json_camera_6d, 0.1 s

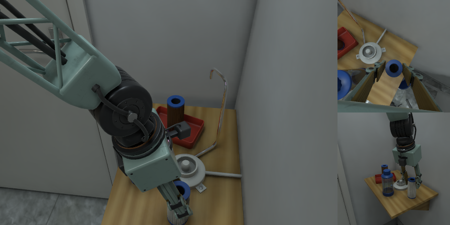R 23 195 677, 30 63 71, 25 67 -70, 65. Camera 711, 0 -72 -69
{"arm": {"position": [0.023, 0.195, 0.677], "rotation": [0.919, -0.392, -0.043, 0.252, 0.667, -0.701], "gripper": 0.065}}

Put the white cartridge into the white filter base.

{"arm": {"position": [0.023, 0.195, 0.677], "rotation": [0.918, -0.394, -0.044, 0.253, 0.667, -0.701], "gripper": 0.045}}
